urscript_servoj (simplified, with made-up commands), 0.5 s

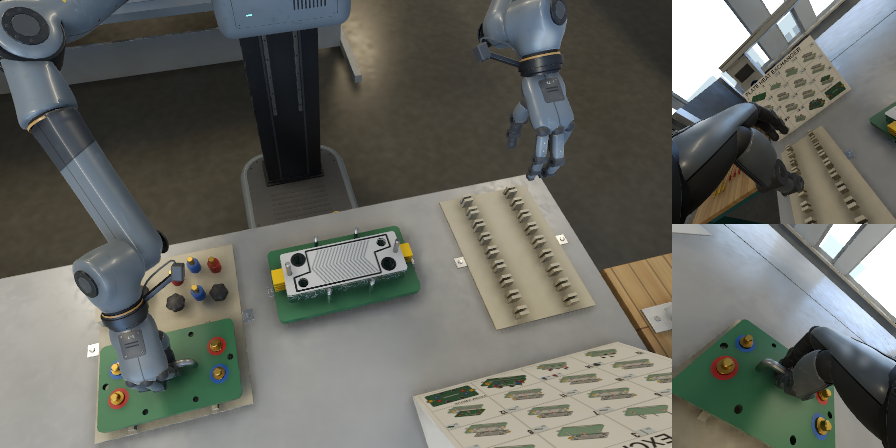R joints 78 61 -109 75 71 -21 53, 719 -335 48, -1 4 -100, 100 0 -1, 0, tips 17 41 123, 24 52 125, 6 48 122, -13 49 120. L joints 34 109 -47 131 50 -37 67, 557 340 240, 18 0 -98, -98 0 -18, 67, tips 16 -5 124, 27 -88 125, 6 -88 125, -13 -40 67. Torso joints 625. Base. Camera 942 -108 803, -50 14 -86, 24 97 2
right: servoj([1.3541, 1.0599, -1.9036, 1.3095, 1.2451, -0.3750, 0.9281])
right: rq_move(255)
right: set_thumb([0.017, 0.041, 0.123])
right: set_index([0.024, 0.052, 0.125])
right: set_middle([0.006, 0.048, 0.122])
right: set_ring([-0.013, 0.049, 0.120])
left: servoj([0.5976, 1.8956, -0.8199, 2.2800, 0.8736, -0.6519, 1.1643])
left: rq_move(77)
left: set_thumb([0.016, -0.005, 0.124])
left: set_index([0.027, -0.088, 0.125])
left: set_middle([0.006, -0.088, 0.125])
left: set_ring([-0.013, -0.040, 0.067])
set_torso([0.625])
set_base([0.000, 0.000, 0.0000])

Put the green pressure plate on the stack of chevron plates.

right: servoj([1.4513, 1.1335, -1.9176, 1.4097, 1.2891, -0.4342, 0.9051])
right: rq_move(253)
right: set_thumb([0.021, 0.067, 0.110])
right: set_index([0.022, 0.032, 0.116])
right: set_middle([0.006, 0.043, 0.120])
right: set_ring([-0.013, 0.047, 0.119])
left: servoj([0.5932, 1.9075, -0.8221, 2.2854, 0.8676, -0.6408, 1.1734])
left: set_thumb([0.017, -0.005, 0.124])
set_torso([0.626])
set_base([0.000, 0.000, -0.0003])
